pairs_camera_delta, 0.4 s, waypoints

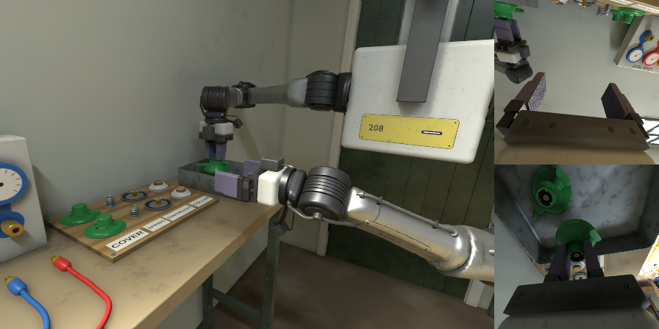R -99 -30 782, -4 96 27, 87 16 -47, 26. L -21 21 493, -87 -17 46, -49 22 -84, 94. Base. Camera 294, 4 -96 -27

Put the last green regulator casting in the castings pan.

R: position x=-1 y=+45 z=+14 rotation rx=+0.0 ry=+0.6 rz=+0.0 grip=-26 | L: rotation rx=+0.0 ry=+0.0 rz=+0.1 | base forward=+0 left=+1 turn_left=+0.0
